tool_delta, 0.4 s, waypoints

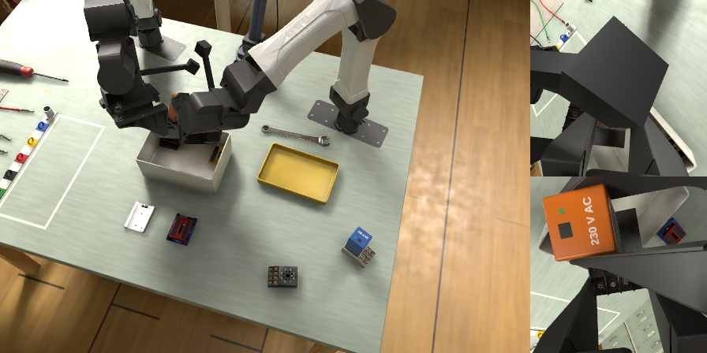R -216 754 545, 2 95 -33, 57 -28 -77, 55. L -169 741 595, -65 66 38, 76 54 36, 34. Camera 904, 1 87 49, 100 -1 0

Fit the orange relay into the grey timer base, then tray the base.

R498499500502499502490 L497500498501512502490
